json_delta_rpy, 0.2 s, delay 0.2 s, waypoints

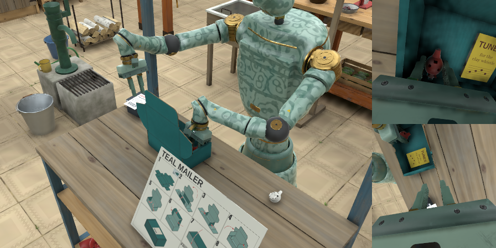R 615 -230 238, 1 32 -95, 100 -2 0, 28. L 509 8 22, 17 1 -99, 5 -100 0, 37. Base. Camera 1201 858 1001, -48 -63 -61, -79 61 -1

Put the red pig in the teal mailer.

{"right": {"position": {"x": -0.5, "y": 0.2, "z": -0.2}, "rotation": {"roll": -0.1, "pitch": 0.0, "yaw": -0.2}}, "left": {"position": {"x": 1.2, "y": 0.1, "z": -0.1}, "rotation": {"roll": 0.3, "pitch": -0.3, "yaw": 0.5}, "grip": 0.44}, "base": {"forward": -0.1, "left": -0.1, "turn_left": 0.0}}
